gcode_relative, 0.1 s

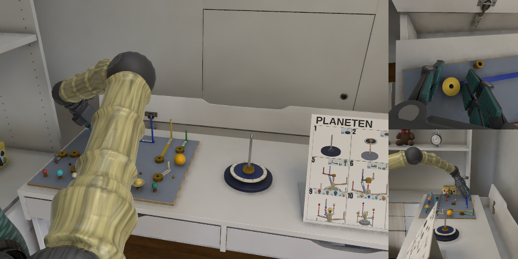R 978 87 40, 47 -27 -84, -50 -86 0, 46. Camera -195 -419 669, 88 10 -46, 11 -99 0

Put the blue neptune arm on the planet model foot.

G91 G1 X0.7 Y0.1 Z0.2 A0.0 B0.0 C0.0 S5.9
